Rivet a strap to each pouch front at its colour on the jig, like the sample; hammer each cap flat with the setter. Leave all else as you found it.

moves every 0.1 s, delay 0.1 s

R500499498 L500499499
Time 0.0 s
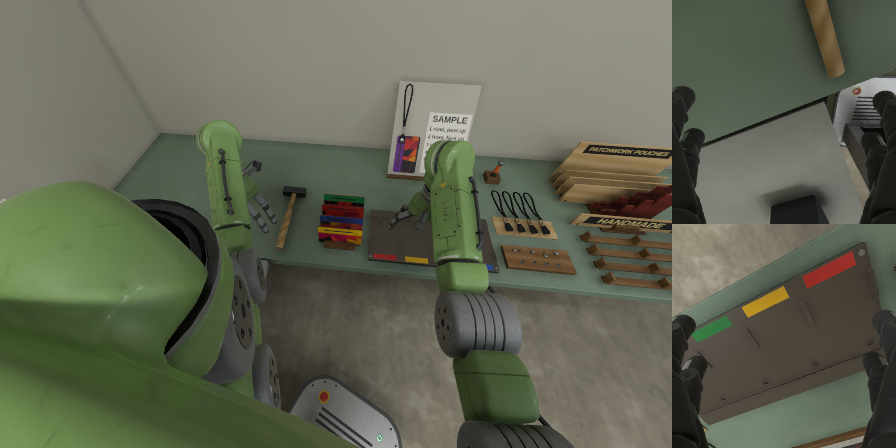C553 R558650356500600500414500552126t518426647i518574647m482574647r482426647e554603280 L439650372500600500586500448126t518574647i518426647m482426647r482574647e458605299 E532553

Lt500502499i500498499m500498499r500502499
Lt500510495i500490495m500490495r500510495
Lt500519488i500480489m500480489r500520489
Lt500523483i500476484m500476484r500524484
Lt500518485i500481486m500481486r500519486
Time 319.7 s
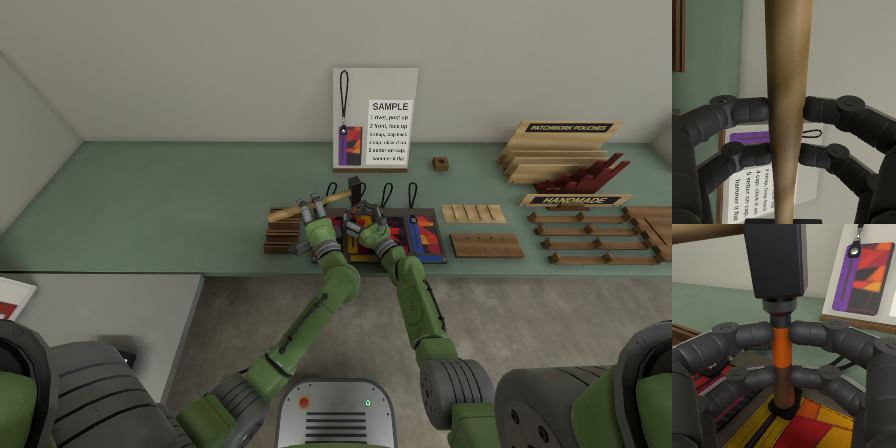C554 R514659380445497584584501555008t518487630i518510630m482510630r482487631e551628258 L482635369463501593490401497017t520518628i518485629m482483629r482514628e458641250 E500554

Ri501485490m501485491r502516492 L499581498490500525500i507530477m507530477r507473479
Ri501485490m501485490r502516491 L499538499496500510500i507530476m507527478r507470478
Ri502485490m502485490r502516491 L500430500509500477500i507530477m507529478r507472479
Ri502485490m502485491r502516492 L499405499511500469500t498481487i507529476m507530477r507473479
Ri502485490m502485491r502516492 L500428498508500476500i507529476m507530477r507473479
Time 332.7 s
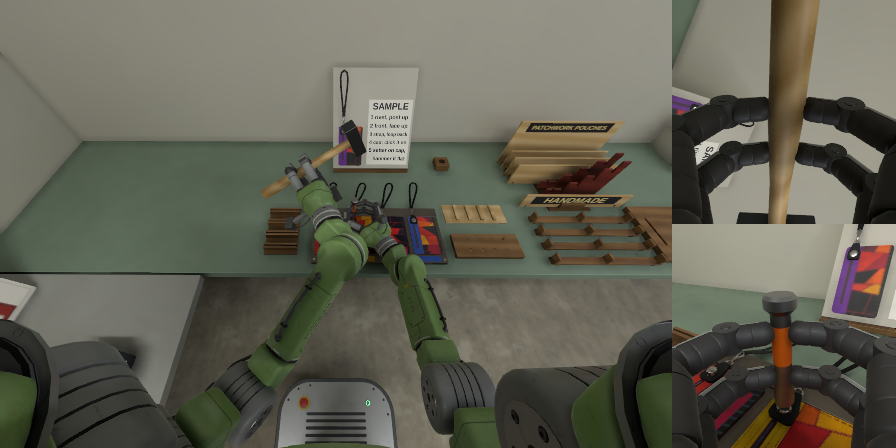C554 R514656379446498584584501554008t519487630i518510630m482511630r482488631e551627256 L482607369464499593461409484017t519518629i518485629m482484630r482515629e461637254 E500554

R500489498i502485490m502485490r502516492
Ri502485490m502485490r502516492
Ri502485490m502485490r502516492
Ri502485490m502485490r502516492
Rt500507496i502485490m502485490r502516492
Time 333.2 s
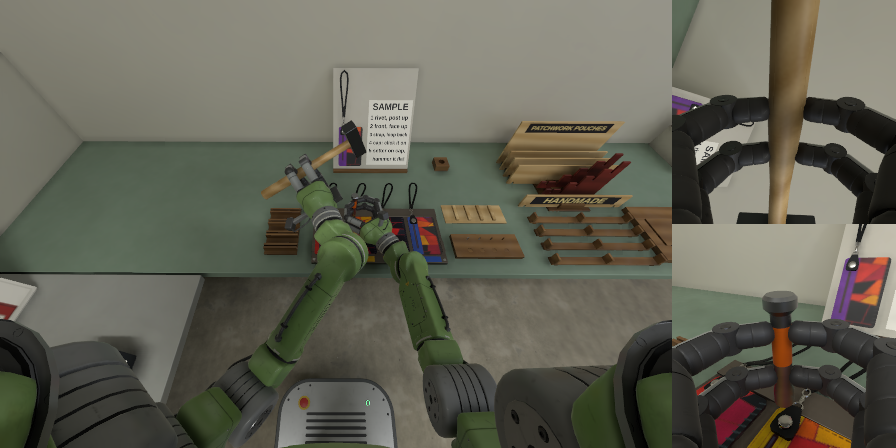C554 R514652379446498584584501555008t519487630i518510630m482511630r482488631e551624255 L482608369464499593461409484017t519518629i518485629m482484630r482515629e461638254 E500554

Ri502485490m502485490r502516492
R499499498i502485490m502485490r502516492
R499506498500499499500i502485490m502485490r502516492
R499512498499499499500i502485490m502485490r502516492
R500513499i502485490m502485490r502516492
R500512499i502485490m502485490r502516492
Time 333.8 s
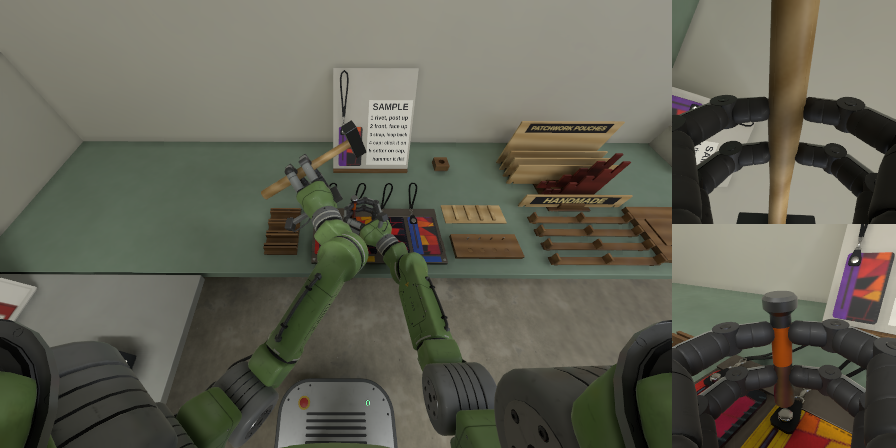C554 R514655379445499583583501555008t519487630i518510630m482511630r482488631e551625256 L482608369464499593461409484017t519518629i518485629m482484630r482515629e461638254 E500554

R500510499i502485490m502485490r502516492
R499507498i502485490m502485489r502516491
R499504498i502485490m502485490r502515492
Ri502485490m502485490r502515492
Ri502485490m502485490r502515492
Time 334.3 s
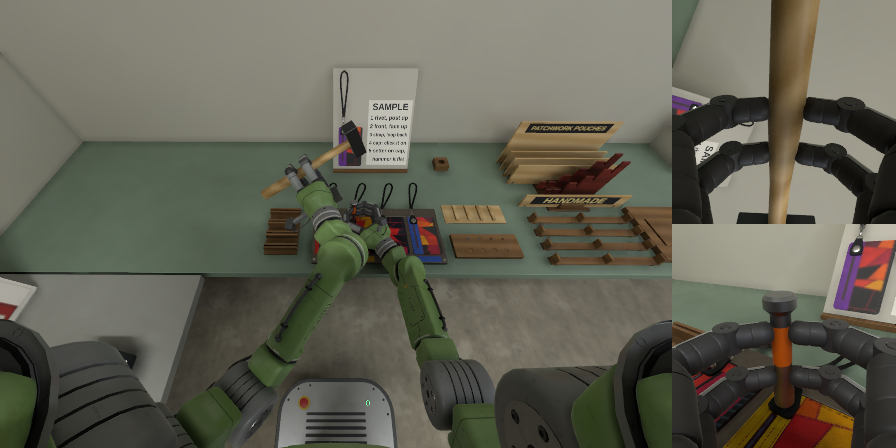C554 R514659380445498583583501555008t519487630i518510630m482511630r482488631e551627258 L482608369464499593461409484017t519518629i518485629m482484630r482515629e461638255 E500554

Ri502485490m502485490r502515492
Ri502485490m502485490r502515492 L499500500
Ri502485490m502485490r502515492 L500510499499501501500
Ri502485490m502485490r502515492 L501530499495501508500
Ri502485490m502485490r502515492 L501586500489500526500
Ri502485490m502485490r502515492 L500617500486500536500
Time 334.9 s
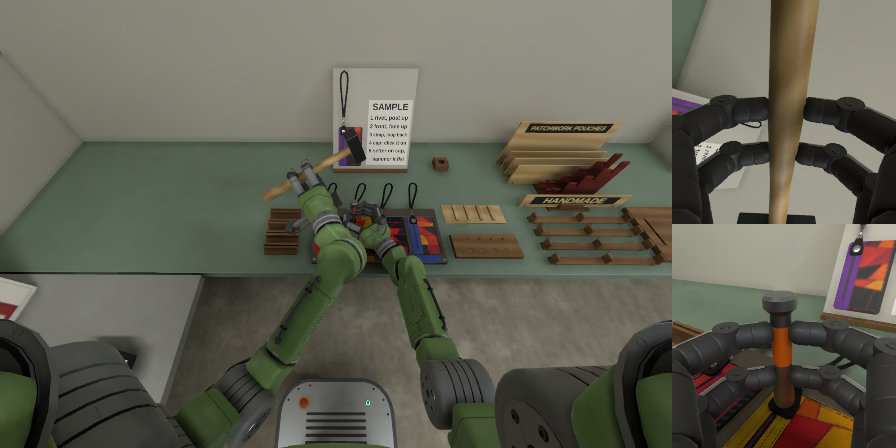C554 R514659380445499583583501555008t519487630i518510630m482511630r482488631e551627258 L482614369464501593466407488017t519518629i518485629m482485630r482515629e460639253 E500554

Ri502485490m502485490r502515492 L499524499497500506500
Ri502485490m502485490r502515492 L500419499510500473500
Ri502485490m502485490r502515492 L500479498502500494500m499531478r499474480
Ri502485490m502485490r502515492 L500578498490500524500
Ri502485490m502485490r502515492 L499523499497500505500i499530476m499526480r499470478
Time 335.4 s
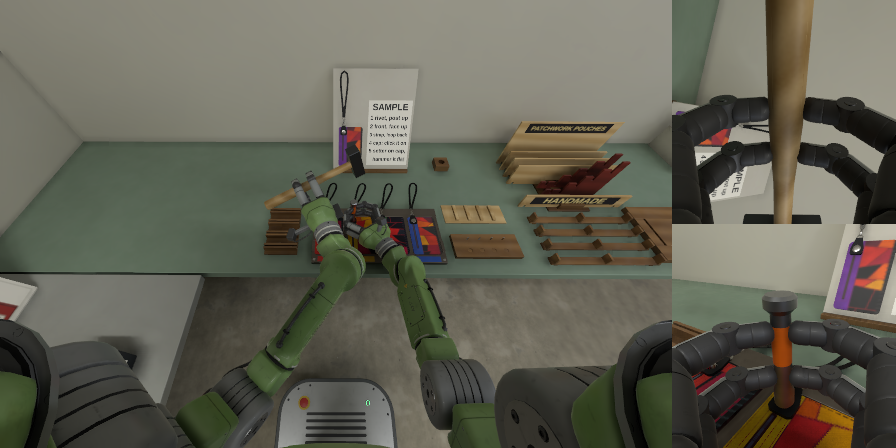C554 R514660380445499583583501555008t519487630i518510630m482511630r482488631e551627258 L482626369464500593480402492017t519517628i518485629m482487629r482517629e458640252 E500554

Ri502485490m502485490r502515492 L500419500510501474500i499530476m499528478r499472478
Ri502485490m502485490r502515492 L500480499502500494500i499529476m499531477r499474480
Ri502485490m502485490r502515492 L499578498491500524500
Ri502485490m502485490r502515492 L499523499498500506500i499530476m499526480r499470478
Ri502485490m502484490r502515492 L500420500510500474500i499530476m499528479r499472479
